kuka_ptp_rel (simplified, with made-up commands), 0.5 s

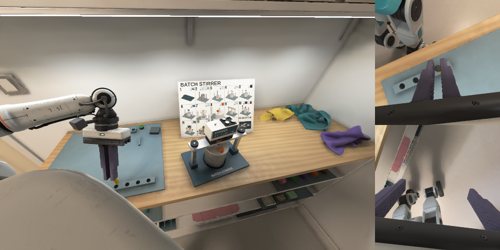R joints 116 62 -85 115 -66 110 -97, 360 -280 1129, 0 0 -100, -43 -90 0, 128. L joints 107 102 -111 125 -71 106 55, 180 385 950, -44 -23 -87, -47 88 0, 13. Torso joints 380. Base. Head 33 40. Camera 141 46 1358, 64 42 -64, 54 -84 0

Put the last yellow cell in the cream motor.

R: PTP_REL {A1 0.11, A2 0.01, A3 0.07, A4 0.07, A5 0.12, A6 0.08, A7 0.11}
L: PTP_REL {A1 3.89, A2 -34.78, A3 -0.62, A4 -9.57, A5 3.70, A6 3.25, A7 -21.25}
L: GRIP(0.0)
